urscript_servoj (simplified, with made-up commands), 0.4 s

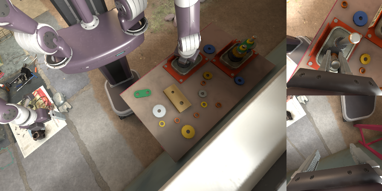R joints 38 12 37 115 0 16 -38, 284 -362 861, 0 0 -100, 0 100 0, 94. L joints 21 6 44 110 -42 32 -37, 279 358 884, -21 30 -93, 81 58 1, 24. Torso joints 678. Base. Camera 567 42 1453, -34 7 -94, 42 91 -8
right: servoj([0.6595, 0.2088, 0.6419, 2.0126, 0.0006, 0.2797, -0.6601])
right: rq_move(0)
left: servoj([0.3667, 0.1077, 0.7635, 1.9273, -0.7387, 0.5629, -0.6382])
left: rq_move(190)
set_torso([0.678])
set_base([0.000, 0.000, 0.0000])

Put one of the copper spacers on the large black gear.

left: servoj([0.3594, 0.1089, 0.7678, 1.9232, -0.7470, 0.5710, -0.6240])
left: rq_move(125)
set_base([0.000, 0.000, -0.0001])
